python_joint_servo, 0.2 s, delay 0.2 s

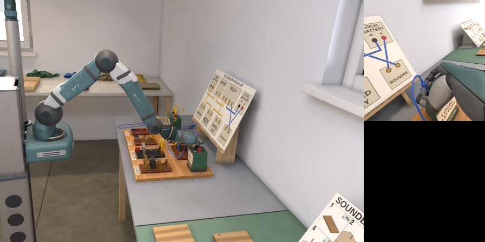R joints 17 40 109 -36 71, 718 -162 146, 80 35 -49, 40 -91 0, 0, tips 19 36 105, 19 56 107, 6 45 63. Torso joints 649. Base. Camera 38 -1443 755, 39 86 -33, 92 -39 7
arm.servo_j([0.296, 0.695, 1.906, -0.631, 1.245])
arm.gripper.move(0.000)
arm.move_thumb(0.019, 0.036, 0.105)
arm.move_index(0.019, 0.056, 0.107)
arm.move_middle(0.006, 0.045, 0.063)
torso.move(0.649)
base.move(0.000, 0.000, 0.000)

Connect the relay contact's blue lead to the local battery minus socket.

arm.servo_j([0.298, 0.695, 1.906, -0.621, 1.247])
arm.move_thumb(0.021, 0.058, 0.091)
arm.move_index(0.024, 0.035, 0.091)
